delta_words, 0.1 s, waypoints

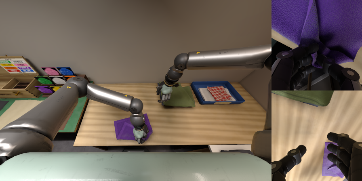R 179 559 375, -14 99 0, 34 5 -94, 40, tips 0 -29 145, 23 28 147, 0 28 147, -23 28 147. L 46 687 127, 17 97 -20, 82 -2 58, 8, tips 0 9 143, 23 -5 145, 0 -17 147, -23 -8 145. Base. Head 0 52. Camera 1490, 0 79 61, 100 0 0

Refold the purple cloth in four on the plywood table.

R right 0 ccw 1 close 1t500500500i500500500m500501500r500500500 L left 1 up 1 cw 1 open 31t500520502i500479502m500490499r500480501 B500500500 E498500
